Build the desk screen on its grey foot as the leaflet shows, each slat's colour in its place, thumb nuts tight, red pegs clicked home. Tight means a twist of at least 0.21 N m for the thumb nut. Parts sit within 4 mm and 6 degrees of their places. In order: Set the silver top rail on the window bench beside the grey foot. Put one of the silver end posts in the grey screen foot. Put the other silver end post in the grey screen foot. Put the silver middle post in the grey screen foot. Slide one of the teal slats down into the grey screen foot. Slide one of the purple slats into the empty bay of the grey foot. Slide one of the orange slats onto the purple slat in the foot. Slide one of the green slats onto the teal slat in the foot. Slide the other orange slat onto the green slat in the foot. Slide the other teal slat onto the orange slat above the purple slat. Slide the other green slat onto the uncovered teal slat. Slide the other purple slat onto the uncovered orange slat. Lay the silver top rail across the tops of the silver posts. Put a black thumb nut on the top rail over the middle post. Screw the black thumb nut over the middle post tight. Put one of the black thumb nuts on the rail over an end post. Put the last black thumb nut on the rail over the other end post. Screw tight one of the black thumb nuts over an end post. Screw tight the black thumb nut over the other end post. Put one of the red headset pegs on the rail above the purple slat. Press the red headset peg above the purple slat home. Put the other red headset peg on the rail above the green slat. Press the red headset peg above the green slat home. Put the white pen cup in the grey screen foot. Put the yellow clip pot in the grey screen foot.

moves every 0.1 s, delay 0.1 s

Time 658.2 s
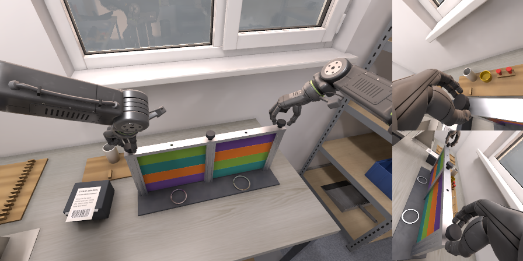C542 R577602374500600500405500530032t512517604i520562606m505561605r492533554l482533550e601555296 L455602346500600500577500436032t513483605i520439605m505439605r492467555l482467550e417523292 E499541

R499499498500506500500m500495500 L499499499500506500500t500494500i500505500m500505500e500496498
R499499498500510500500m500499500 L499499498500510500500t500496499i500501500m500500499
R500499498500521499500t501506499i500495499m500497499l500500499 L499499499500521500500t500490497i499503499m500503498r500499499l501500499
R500499498500539499500t501513497i499492498m500494498r500500498l500500498e527488477 L499500499500539500500t500483495i499506498m500506497r500500497l501500498
R500499498500554499500t502518495i499489497m500492497 L499500498500555500500t500482495i499507498m500507498e449525475
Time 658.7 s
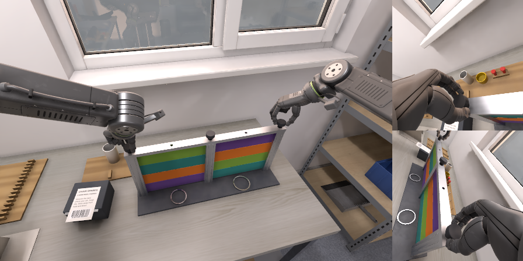C542 R577602374500600499411500545024t512521604i520557606m505557605r492534555l482533550e603554293 L455602346500600500566500425024t514479605i520444605m505443604r492466555l482467549e415522291 E499541

R499499498501563500500r500500497l501500498 L499499498500564500500t500482495i499507498m500508498l501500498e437543469
R498499498501565501500i498487496m500491496l501500498 L498499499500566500500t499482495r500500498l501500498e441547468
R498499498501564501500r499500498 L497499500500566500500t499483495i499508498r500500498e455541470
R499499498501563501500t503517495m499491497r499500498l500500498e492479503 L497500500501565499500r500500498l500500498
R499499499501562500500r500500498l500500498 L497500500501563499500r500500498l500500498
